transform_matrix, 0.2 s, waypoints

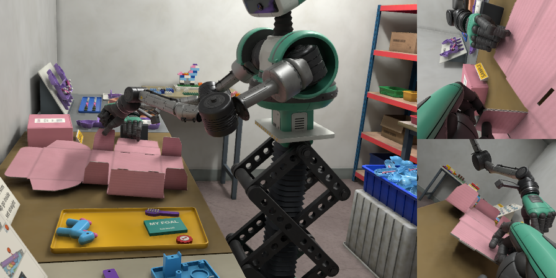R 496 -217 34, -2 54 -84, -3 84 54, 28, tips 16 17 106, 16 76 108, 6 44 74, -10 40 66, -21 39 59. L 620 -86 104, 64 -1 -77, 1 100 -1, 0, tips 17 -38 107, 19 -51 109, 7 -45 63, -10 -44 56, -22 -42 51. Base. Camera 546 1434 495, -18 -95 -25, -98 17 6
right matrix: -0.999 -0.034 -0.017 0.496 -0.038 0.838 0.544 -0.217 -0.004 0.544 -0.839 0.034; gripper: 0.028; thumb: 0.016 0.017 0.106; index: 0.016 0.076 0.108; middle: 0.006 0.044 0.074; ring: -0.010 0.040 0.066; little: -0.021 0.039 0.059
left matrix: -0.772 0.005 0.635 0.620 -0.003 1.000 -0.012 -0.086 -0.635 -0.011 -0.772 0.104; gripper: 0.000; thumb: 0.017 -0.038 0.107; index: 0.019 -0.051 0.109; middle: 0.007 -0.045 0.063; ring: -0.010 -0.044 0.056; little: -0.022 -0.042 0.051
base: 0.000 0.000 0.000

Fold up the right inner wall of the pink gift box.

right matrix: -0.999 -0.034 -0.018 0.498 -0.038 0.838 0.544 -0.192 -0.004 0.545 -0.839 0.035; middle: 0.007 0.043 0.074; ring: -0.010 0.041 0.065
left matrix: -0.772 0.018 0.635 0.620 0.006 1.000 -0.021 -0.097 -0.635 -0.012 -0.772 0.100; thumb: 0.021 -0.055 0.096; index: 0.023 -0.036 0.096; little: -0.021 -0.042 0.051
base: 0.000 -0.001 0.001
